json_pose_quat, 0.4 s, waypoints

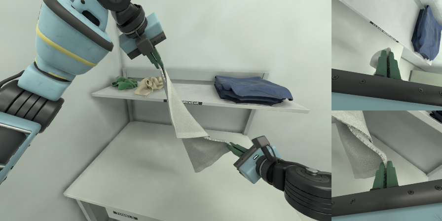R 524 -152 1130, 87 39 -31, 50 -66 56, 3. L 552 126 1410, 67 -26 -70, 14 -88 46, 3. Base. Head 12 26. Camera 144 18 1441, 88 18 -43, 20 -98 0
{"right": {"position": [0.524, -0.152, 1.130], "rotation": [0.059, 0.700, 0.405, 0.585], "gripper": 0.003}, "left": {"position": [0.552, 0.126, 1.410], "rotation": [0.199, 0.908, 0.150, 0.336], "gripper": 0.003}, "base": [0.000, 0.000, 0.000], "head": [0.202, 0.449]}

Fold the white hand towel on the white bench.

{"right": {"position": [0.523, -0.174, 1.129], "rotation": [0.105, 0.697, 0.477, 0.525], "gripper": 0.000}, "left": {"position": [0.547, 0.149, 1.359], "rotation": [0.273, 0.886, 0.256, 0.273], "gripper": 0.000}, "head": [0.203, 0.449]}
